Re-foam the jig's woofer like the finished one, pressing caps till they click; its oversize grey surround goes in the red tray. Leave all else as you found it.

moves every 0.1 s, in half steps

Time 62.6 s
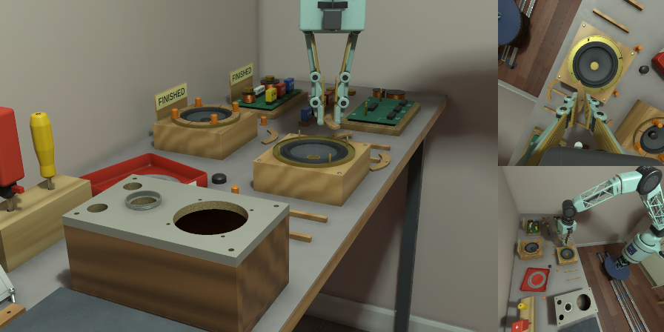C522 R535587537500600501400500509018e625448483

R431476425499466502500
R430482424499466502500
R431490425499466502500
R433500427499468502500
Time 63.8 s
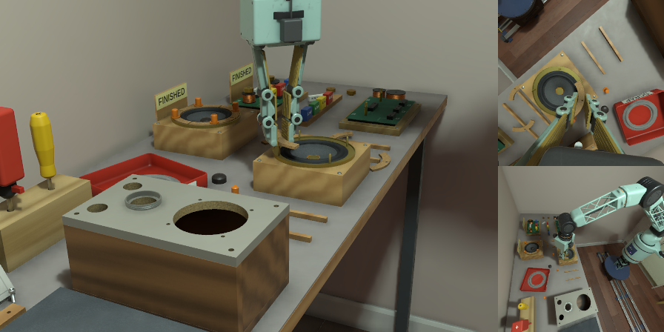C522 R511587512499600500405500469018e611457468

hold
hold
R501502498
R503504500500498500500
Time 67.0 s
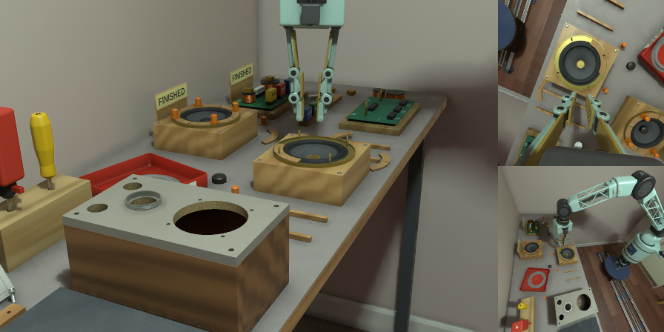C522 R529586542499600499402499520027e621455484

R540516570501534498500
R538520569501534498500
R537520571501532498500
R535524569503532500500
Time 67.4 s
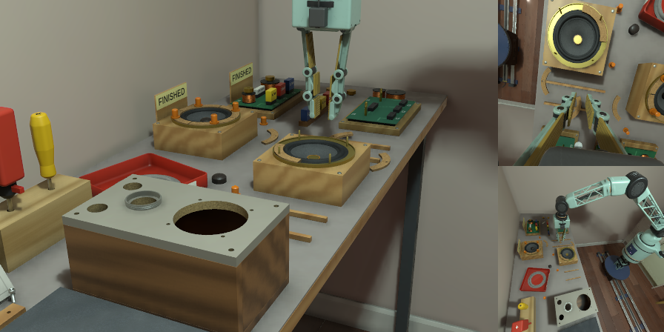C522 R537590558500600499410500544027e625459494

R535528567502534501500
R532532557502532501500
R525534547501526498500
R517530528501518498500
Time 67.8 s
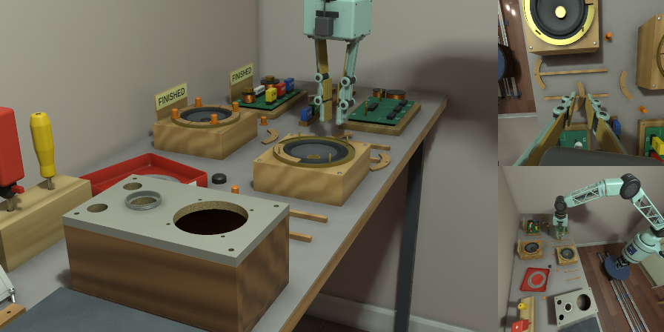C522 R544597569500600498422501563027e628464502

R508524516503508500500
R504512505503504500500
R500504500
hold
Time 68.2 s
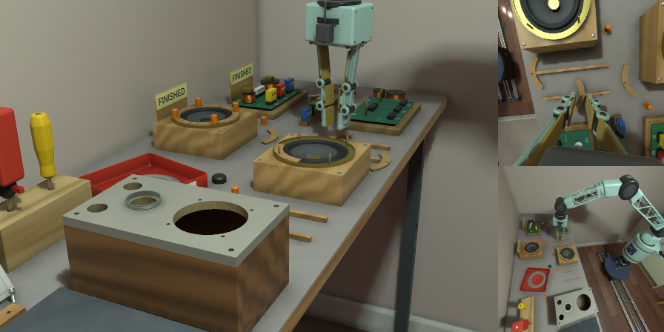C522 R544600571500600499424501565027e627466503

hold
R499504502
R499512502
R499522502502498501500
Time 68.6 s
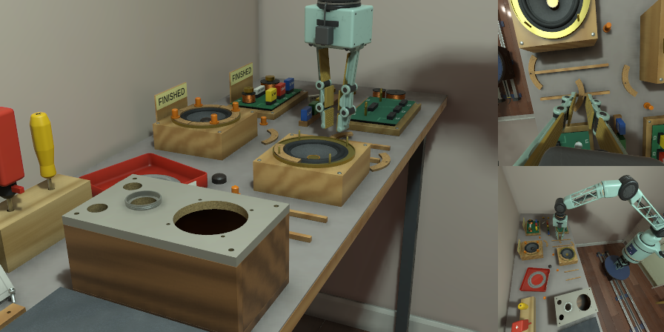C522 R544602571500600500424500565027e627467503

R497526500
R498526499
R500524500
R500516500
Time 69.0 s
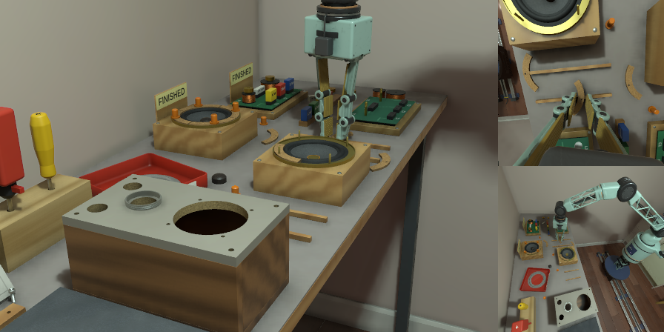C522 R544607571500600500424500565027e626469504

R500508500
R500506500500500500488
hold
hold
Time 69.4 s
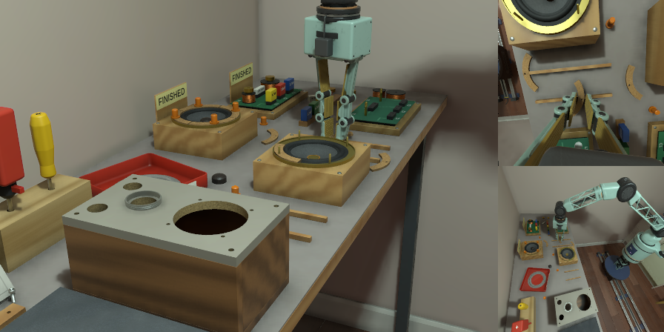C522 R544607571500600500424500565019e626470504

hold
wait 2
R498498499
R496488495500504500500
R490468483500510500500
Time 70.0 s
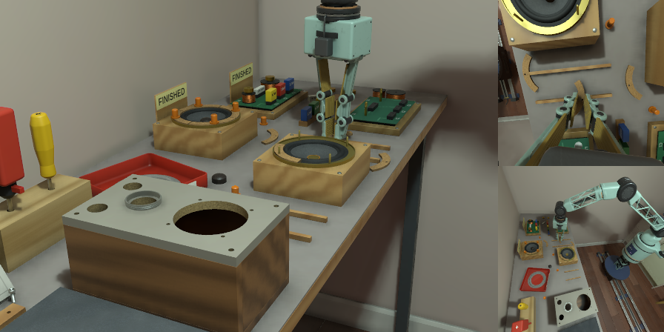C522 R544606570500600500424500565018e626469504

R481452468500516500500
R470442447501522498500
R461440433501528498500
R455444421498532499500
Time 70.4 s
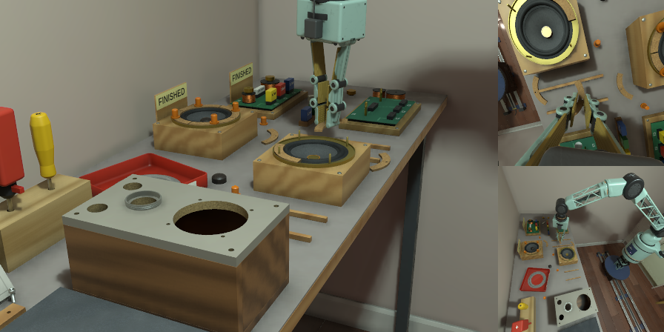C522 R538594560499600501436499577018e625461495

R453450417498532499500
R451458413498532499500
R451468415497530500500
R459484429497526500500
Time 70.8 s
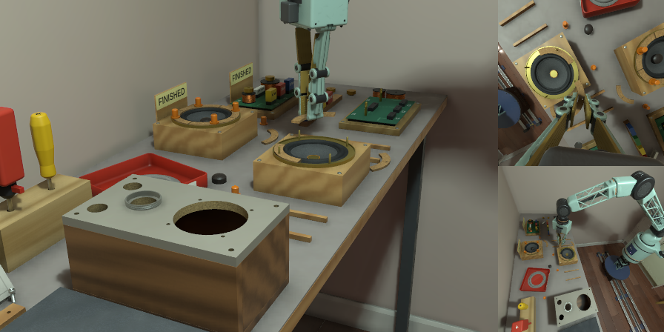C522 R527585541500600501457499590018e620455483

R467502445497520500500
R480512467497512500500
R491514486499506502500
R498508496
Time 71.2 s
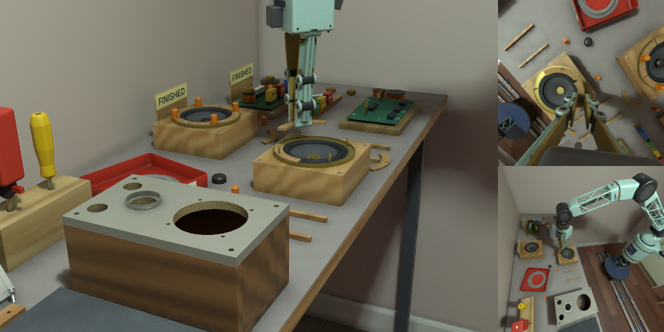C522 R522586533500600501467499594018e617457479

hold
hold
hold
R500502500
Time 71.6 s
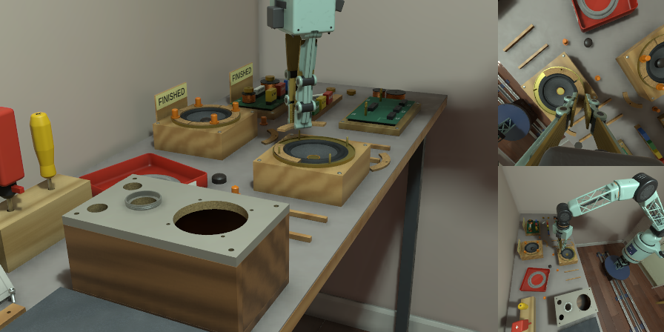C522 R522586533500600501467499594018e617456479

R500504500
R500508500501502498500
R503512500
R501514498
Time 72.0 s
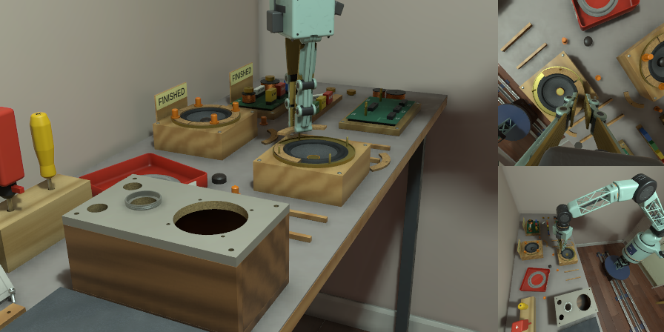C522 R522589533500600501468499595018e617457479

R500516500
R500516500
R500516500
R500512500
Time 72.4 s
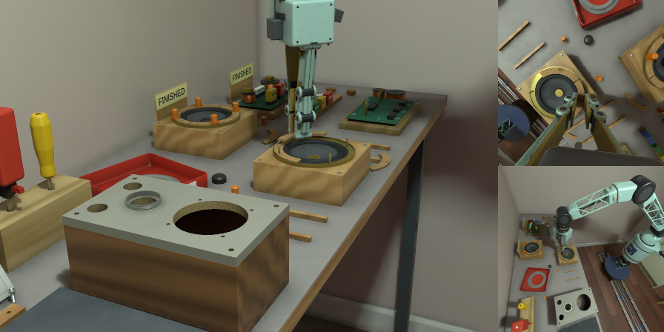C522 R522592533500600501468499595018e616459479

R500508500
R500504500
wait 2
R500500500500500500510
R500500500500500500508
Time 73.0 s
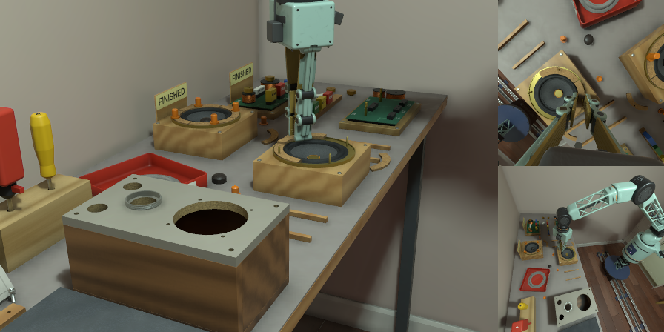C522 R522593533500600501468499595018e616459479

hold
hold
hold
hold
R500496500
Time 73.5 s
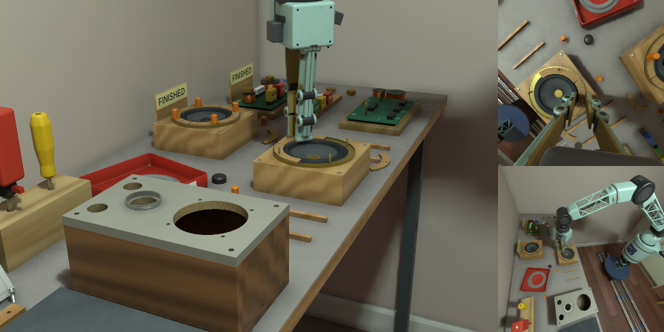C522 R522593533500600501468499595026e616459479

R502490501
R497480510500502500500
R492472524500508503500
R486472545500514507540
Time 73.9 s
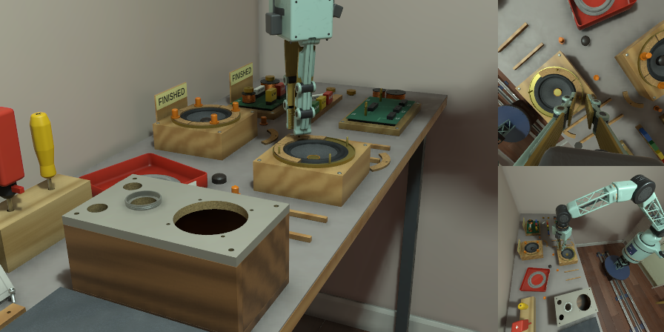C522 R521589535500600501471499596026e616459480

R479478567500518510540
R473492585500524513540
R470506593501526516540
R469514597500526517540
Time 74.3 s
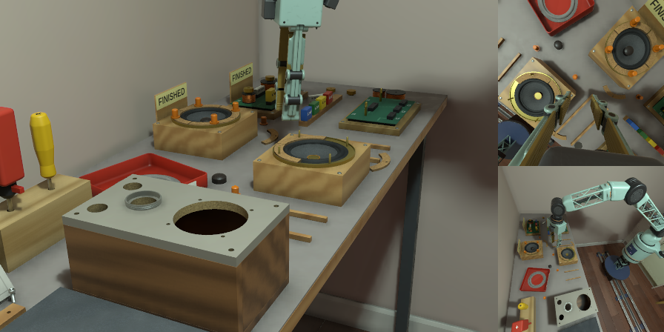C522 R516586552492600502487497599062e618466489

R468522596500526517540
R469532594500526517540
R471538588501526518534
R474548578501524518500
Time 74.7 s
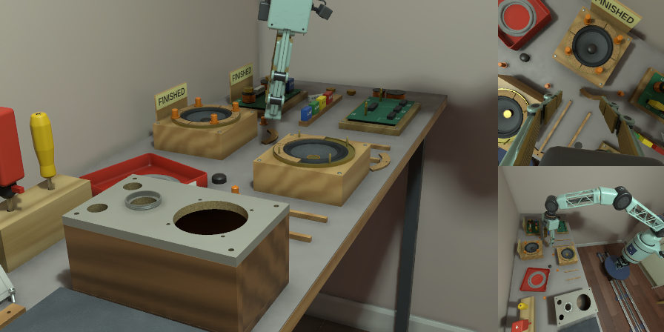C522 R510592572483598502507499600107e618483501

R478552559501520516500
R484544541502514511500
R490532520501508508500
R497518508
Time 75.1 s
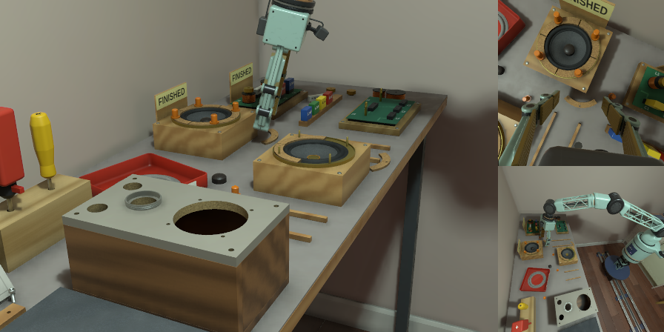C522 R507601581476597503518501598113e618494507

R499508502502502504500
hold
R500498500
hold
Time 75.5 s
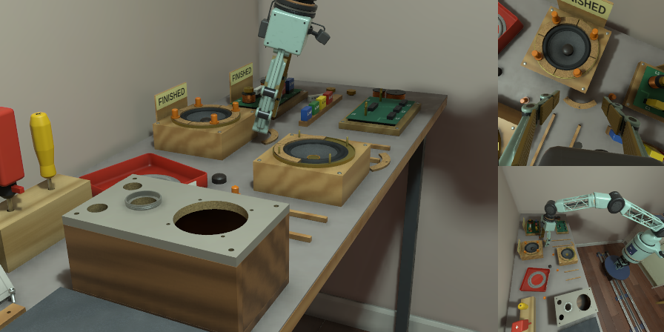C522 R507602582474597504519500598113e618492507

R500504500
R500508500
R500516500
R500524500
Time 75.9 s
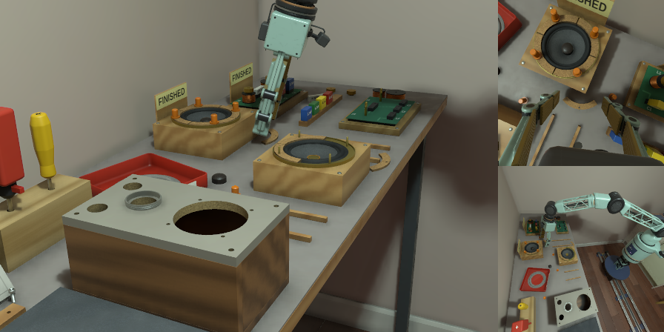C522 R507604582475597504519500598112e618493507

R500528500501500498500
R500526500
R500518500
R500510500
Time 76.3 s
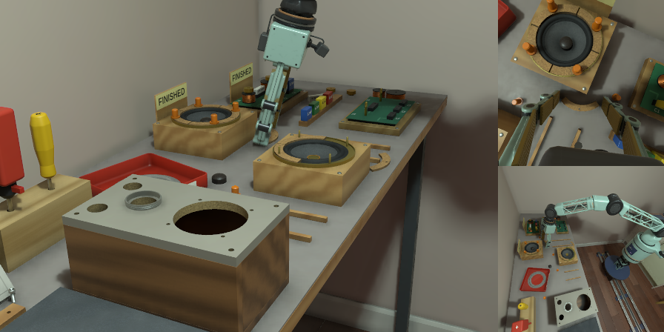C522 R507609581475597505519500598113e617496507

R500506500
hold
R500506500500500500490
R500506500500500500490
R500506500502500501490
R500506500500500500490
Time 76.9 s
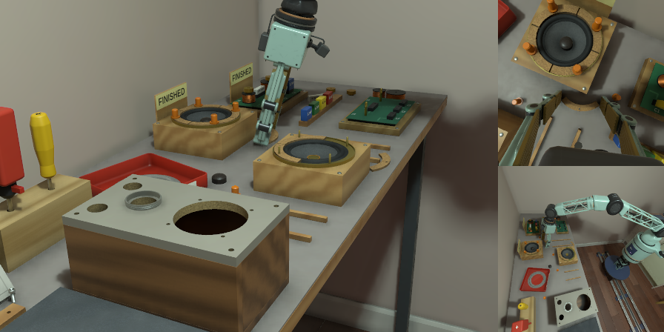C522 R507609581475597505519500598103e617495507

hold
hold
hold
R500508500502500501496
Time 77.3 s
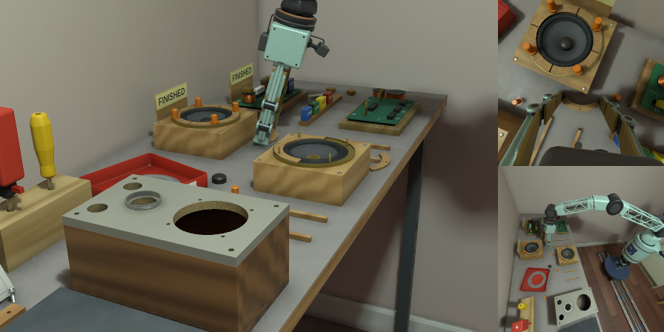C522 R507609581475597505519500598101e617496507

R500508500502500501509
hold
hold
hold
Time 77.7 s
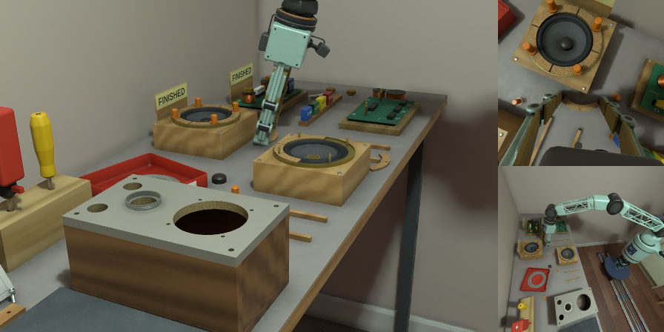C522 R507609581475597505519500598102e618495507

hold
hold
R500502500
R500494500
R504474495500498500500
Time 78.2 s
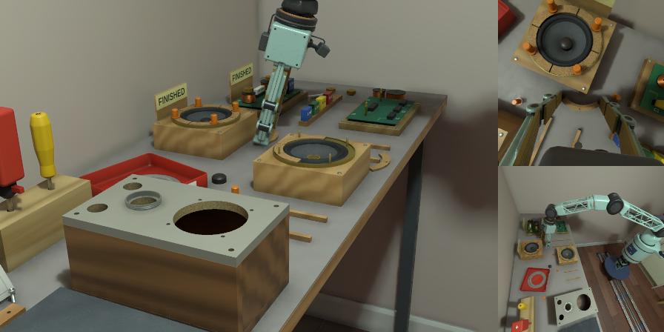C522 R507609581475597505519500598102e618494507

R508452486500494500500
R517438470500490497500
R525440451500488497500
R535448434500484497500
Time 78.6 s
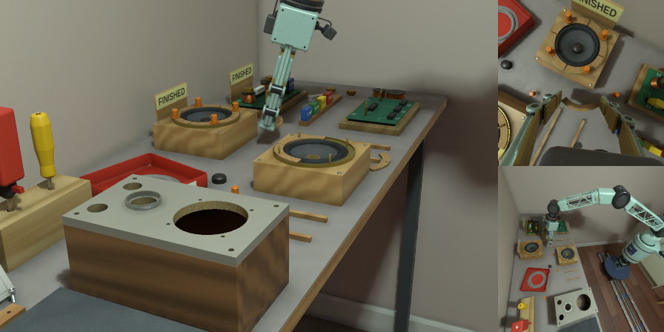C522 R510597575474596504512499599102e621478503

R541456423498480496500
R544464415496480495500
R545470414496480495500
R545472414495480496500
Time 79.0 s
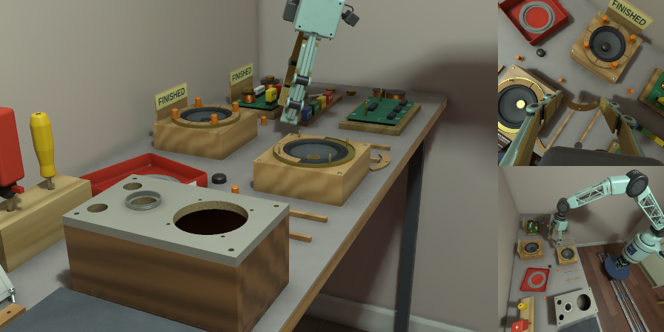C522 R520589557474596502498498600102e627455493

R544474415495478496500
R545478414495478496500
R546480412495478496500
R545486414495480496500
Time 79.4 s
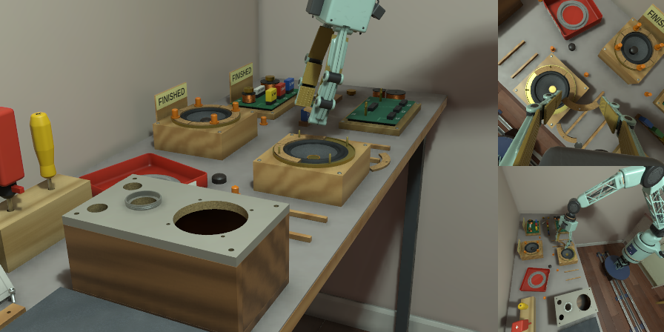C522 R530584538473596497482498598102e634438484

R543494417495480496500
R535506431497482498500
R527516448497486498500
R516518469495492496500
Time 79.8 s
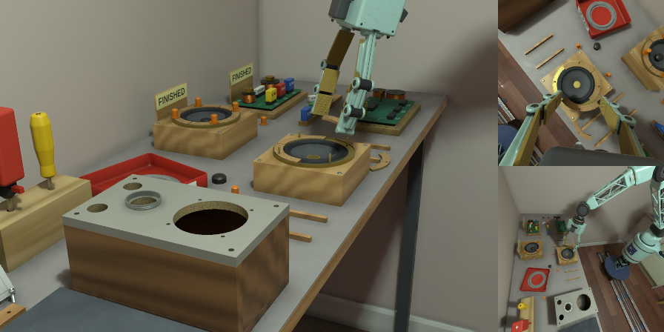C522 R538584523474596494470498596102e637430478

R505516486497496498500
hold
hold
hold
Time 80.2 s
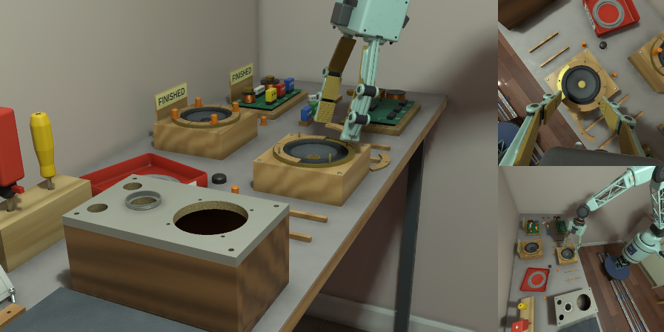C522 R538586521475597492469500595102e637431478

hold
R500502500
R500504500498500499500
R501508498
R500512500
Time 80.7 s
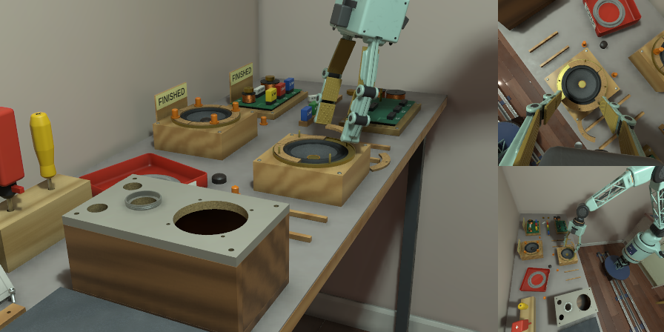C522 R539587521476597491469501595102e636432478

R500514500500498500500
R500516500
R500516500
R500514500
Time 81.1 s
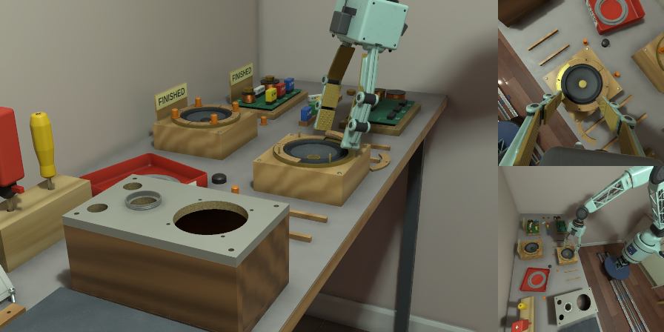C522 R539591521476597491468501595102e635433479

R500512500
R500508500
hold
hold
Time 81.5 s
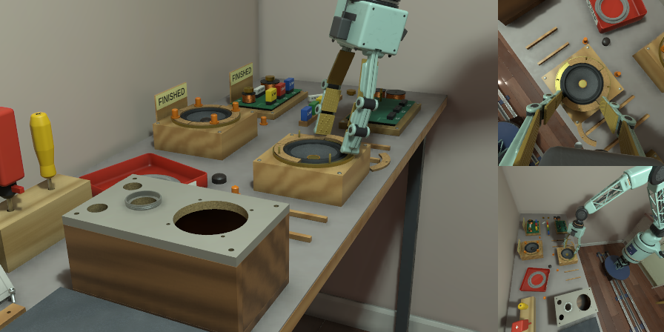C522 R539592521476597491468501595102e634434480

hold
R500500500500500500511
hold
hold
hold
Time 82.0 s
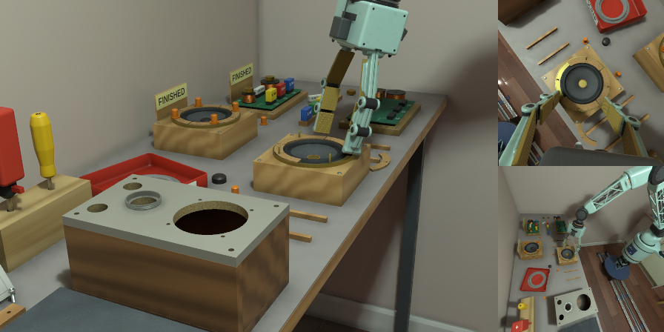C522 R539592521476597491468501595113e634434480

hold
hold
R500496500
R500490500
R503482502500496500500
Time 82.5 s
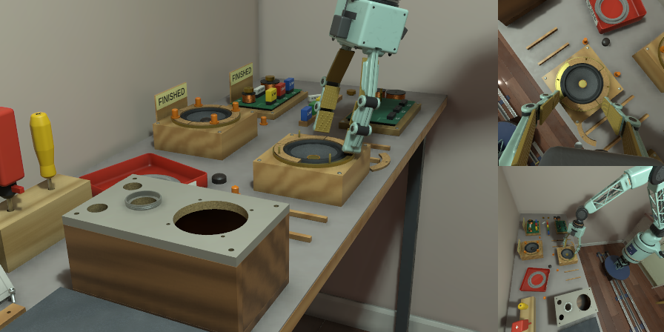C522 R539591521476597491468501595113e635434479

R507474508503490500500
R512474514506482499460
R517480518508474496460
R522490524508468496460
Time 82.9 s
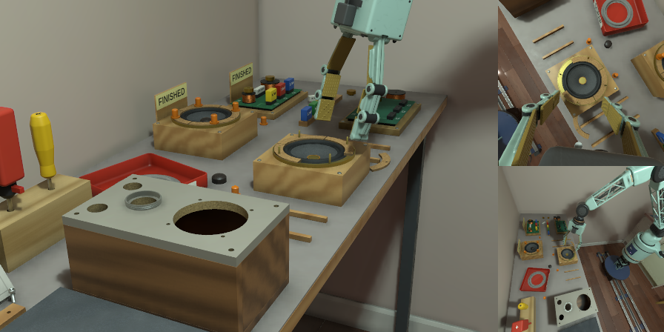C522 R541586524478597492456497590107e637431479

R525498527508466496460
R527502528511466496460
R527504528511466496460
R527504528509466494463
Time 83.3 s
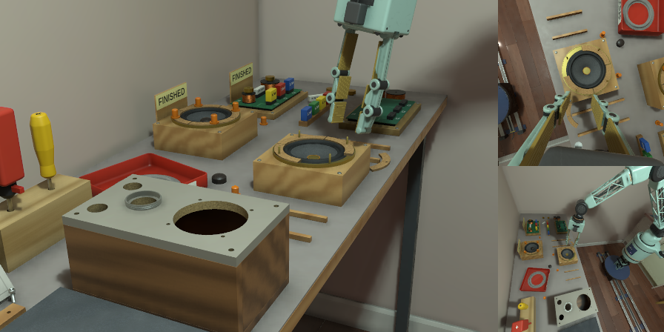C522 R547586530482598494434493574050e638431482

R527508531509466494500
R524510528506464495500
R525510527506464495500
R526512525508466493500
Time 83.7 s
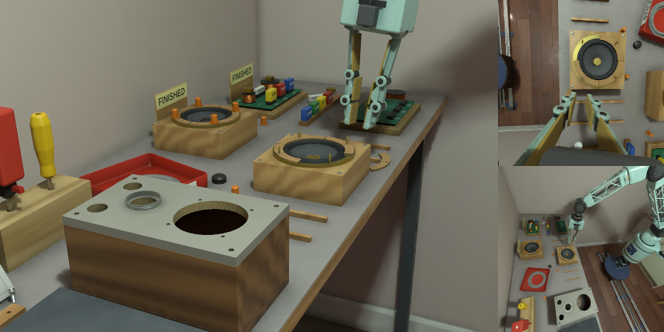C522 R553588536487599494416492553027e639433485

R526514525509466494500
R528514526506466495500
R528514526506466495500
R525516524505464494500
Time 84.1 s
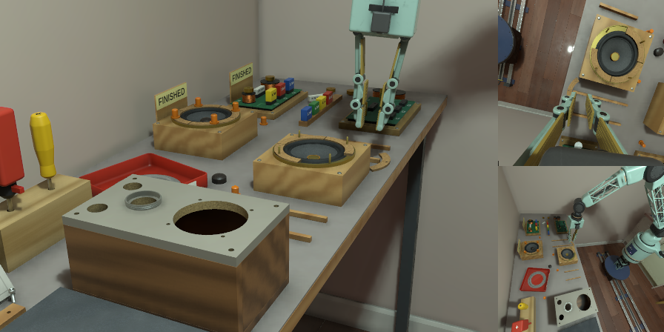C522 R559591542492600497404493529027e640435488

R524518521505464494500
R524522521505466494500
R524524518505466494500
R520528513505468494500
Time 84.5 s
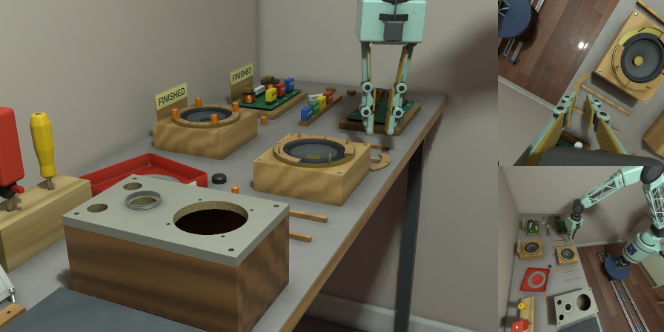C522 R564596546497600498400497502027e639438491

R516530509505474494500
R509526504504482495500
R506518502502490497500
R503510500501494498500
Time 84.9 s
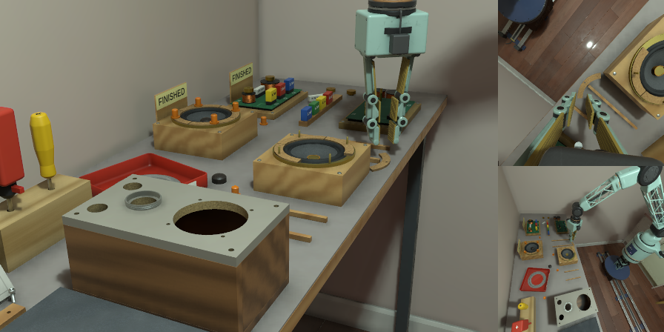C522 R566601548500600500401500486027e637441492

R501504498500498500500
hold
hold
hold
R500504500
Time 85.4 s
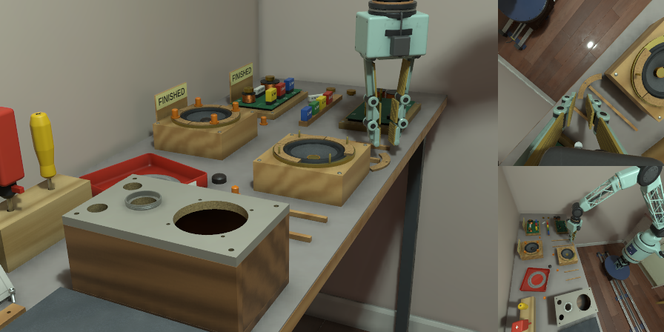C522 R566602547500600500401500486027e637441492

R500512500
R501522498
R501528498
R500526497502500501500
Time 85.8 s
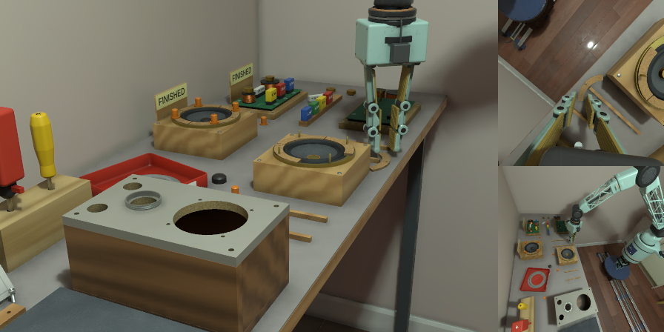C522 R567606547501600500401501486027e636443493

R498522499
R500514500
R500508500
R500506500500502500490
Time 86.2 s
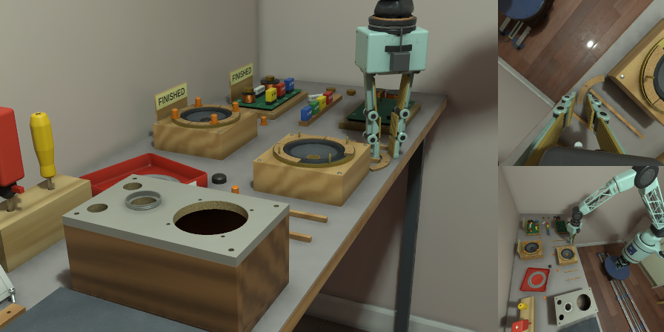C522 R567609547500600500401500486027e635445493

R500506500500502500490
R500506500500500500490
R500506500500500500491
hold
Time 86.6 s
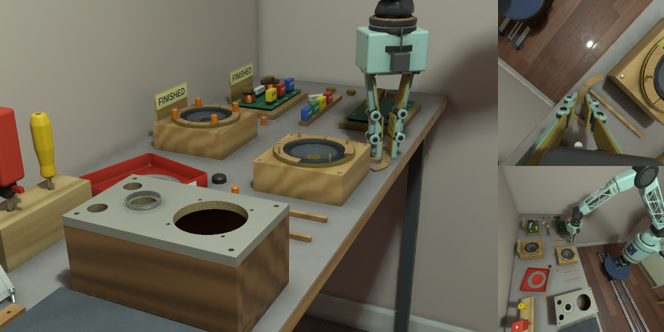C522 R567609547500600500401500486017e635445493

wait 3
R500498500
R500490500
R500472503
R498452503
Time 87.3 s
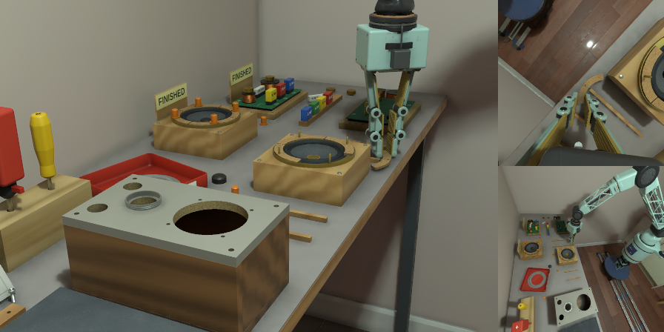C522 R567607547500600500401500486017e636443493

R496432505500502500500
R493422502500506500500
R486422489498514499500
R476430472498524499500
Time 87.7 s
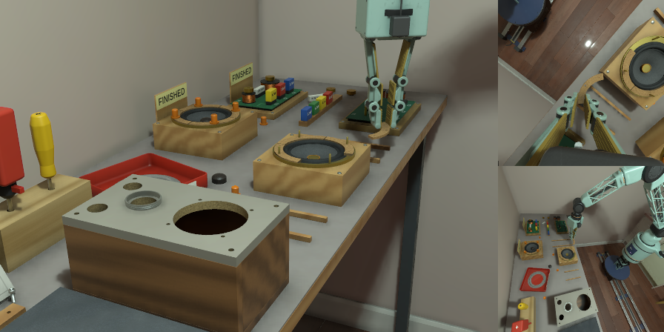C522 R565591547499600500400499492017e640435489

R464446455498530499500
R459462439501534498500
R455478431501538498500
R455484423498538499500
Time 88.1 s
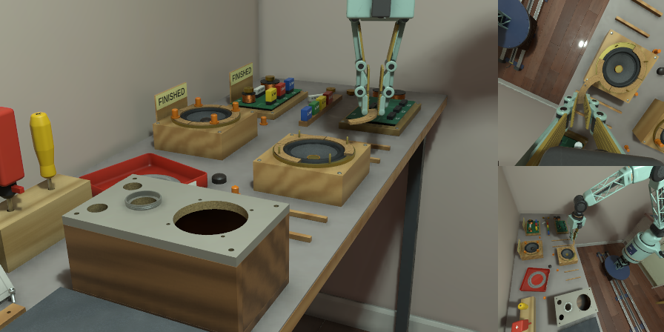C522 R556581534500600501402500517017e638431479

R455490423497536500500
R454498425499536502500
R454504425500536500500
R457510427497536500500
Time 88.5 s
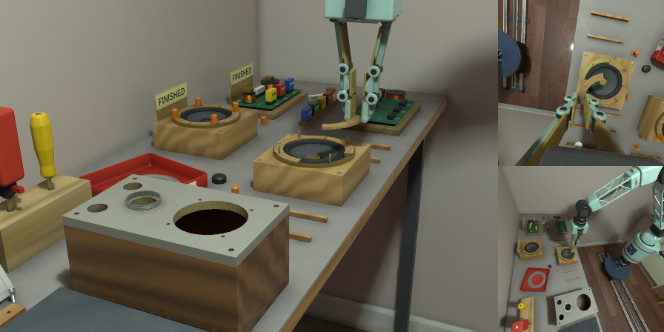C522 R546580518500600501410500544017e632430470

R465522441497532500500
R475526456499524502500
R482526474499514502500
R494518488499506502500
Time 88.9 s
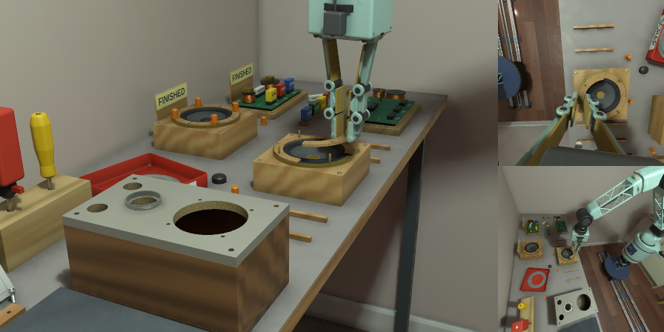C522 R540585508501600501420500560017e627433465

R500510497499502502500
hold
hold
hold
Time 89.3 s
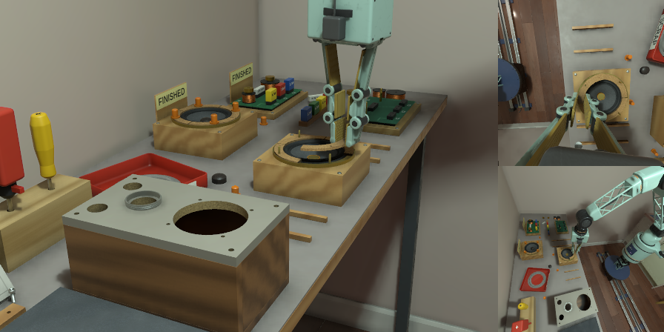C522 R540586507500600501421500561017e627434465

R500502500499504502500
R502504501499506502500
R502508501500508500500
R500510500500508500500
